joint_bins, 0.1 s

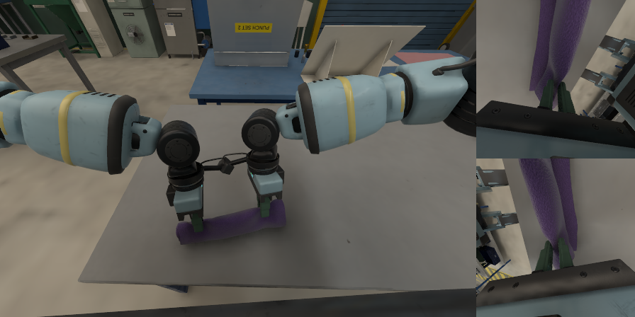R joints 135 20 -116 104 121 -75 -26, 392 -77 72, -36 -6 -93, 92 14 -36, 13. L joints 135 26 -116 113 118 -69 -7, 365 82 70, -34 -4 -94, -93 -13 34, 10. Torso joints 376. Base. Head -3 48. Camera 204 -4 476, 67 -3 -74, -5 -100 0

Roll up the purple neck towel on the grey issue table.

125 127 129 121 133 122 123 18 125 128 130 123 134 124 122 1 128 128 128 128 128 128
